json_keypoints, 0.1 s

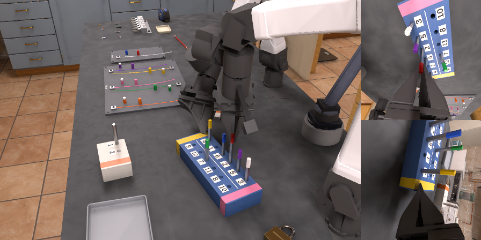R 321 30 48, 36 76 -53, 23 48 85, 0. L 269 151 113, -1 -15 -99, 100 -9 0, 8. Camera 377 737 555, 1 -83 -56, -100 1 -2
{"right": {"points": [277.1, -61.1, 111.9, 318.6, 25.7, 39.4, 323.2, 35.3, 56.3]}, "left": {"points": [270.0, 169.8, 231.4, 282.6, 150.1, 112.9, 254.9, 152.5, 112.8]}}

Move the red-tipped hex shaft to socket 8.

{"right": {"points": [277.1, -61.2, 112.0, 318.5, 25.5, 39.5, 323.1, 35.2, 56.4]}, "left": {"points": [269.5, 170.2, 235.3, 278.5, 150.6, 116.8, 258.6, 152.3, 116.7]}}
